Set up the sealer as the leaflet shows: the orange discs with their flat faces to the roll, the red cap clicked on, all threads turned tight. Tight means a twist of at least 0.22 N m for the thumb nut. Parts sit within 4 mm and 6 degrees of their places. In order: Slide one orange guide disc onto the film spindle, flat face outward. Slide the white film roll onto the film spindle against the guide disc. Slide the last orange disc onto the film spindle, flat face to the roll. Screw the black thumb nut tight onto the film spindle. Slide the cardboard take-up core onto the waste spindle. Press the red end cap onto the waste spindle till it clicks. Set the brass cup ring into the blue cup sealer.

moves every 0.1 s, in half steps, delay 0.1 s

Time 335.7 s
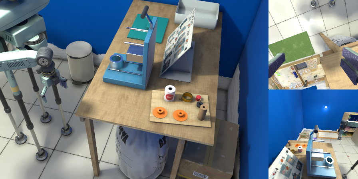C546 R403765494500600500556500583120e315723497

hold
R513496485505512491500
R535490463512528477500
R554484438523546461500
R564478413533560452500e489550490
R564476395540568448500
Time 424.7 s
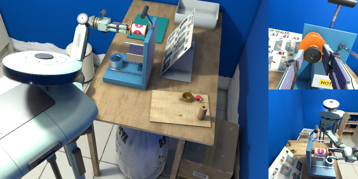C546 R491727588597500476477473407043e422772526

R500500500390500527500
R499500502392500528500
R500500500392500528500
R500500500392500528500
R498500499393500526500
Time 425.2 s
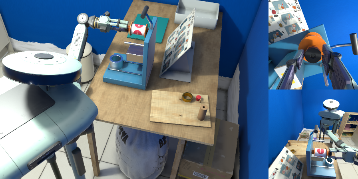C546 R491727588597500476494403476043e418770525

R500500500393500526500
R500500500395500527500
R500500500402500525486
R500500500436500517500
hold
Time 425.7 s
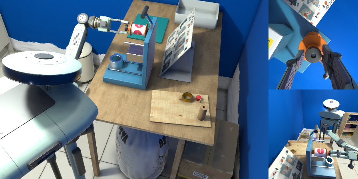C546 R491727588597500476516424563041e414767524

R500500500
hold
hold
R500500500507500498500
R500500500544500489500
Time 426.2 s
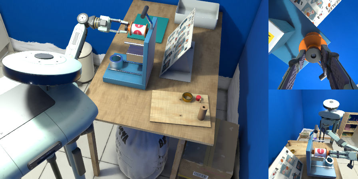C546 R491727588597500476517427566035e413767524

R500500500585500479500
R500500500604500473500
R500500500608500472500
R500500500608500472500
R500500500605500473500
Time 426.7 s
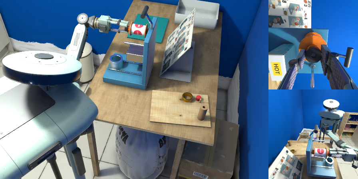C546 R491727588597500476498400492035e416769525

R500500500605500473500
R500500500605500473500
R500500500605500473500
R501500498605500473500
R501500498608500472500
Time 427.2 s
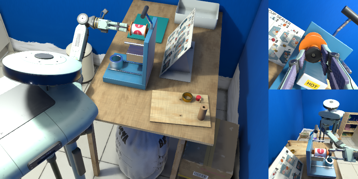C546 R491727588597500476478455413035e420772525

R499500497607500474500
R499500497605500473500
R499500497605500473500
R499500497607500474500
R499500497605500475500
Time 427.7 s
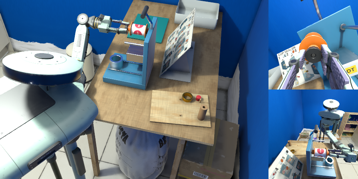C546 R491727588597500476480553418035e424773526

R499500497585500479500
R499500497566500484500
R499500497559500486500
R499502497557502487500
R501502498557502487500
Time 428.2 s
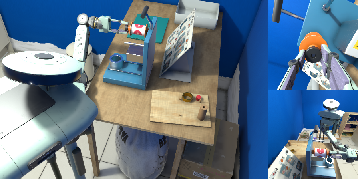C546 R491727588597500476493596472035e426774526

R501502498557500487500
R498502499557500487500
R500502500550502487504
R500502500534500492500
R500500500514500496500
